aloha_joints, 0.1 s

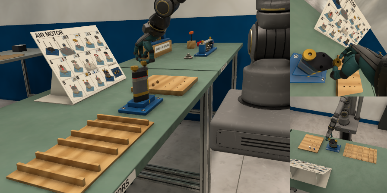R joints 80 -8 71 128 -11 20 29, 453 -67 138, 0 0 -100, 90 -44 0, 19, tips 14 18 91, 14 61 92, 6 37 62. Torso joints 562. Base. Camera 50 783 306, 41 -86 -29, -91 -42 -5
[1.389, -0.142, 1.233, 2.239, -0.200, 0.341, 0.509, 0.23, 0.014, 0.018, 0.091, 0.014, 0.061, 0.092, 0.006, 0.037, 0.062, 0.562, 0.000, 0.000, 0.000]

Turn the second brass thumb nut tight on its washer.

[1.037, -0.048, 0.789, 2.243, 0.365, 0.308, -0.432, 0.23, 0.014, 0.018, 0.091, 0.014, 0.061, 0.092, 0.006, 0.037, 0.062, 0.562, 0.000, 0.000, 0.000]
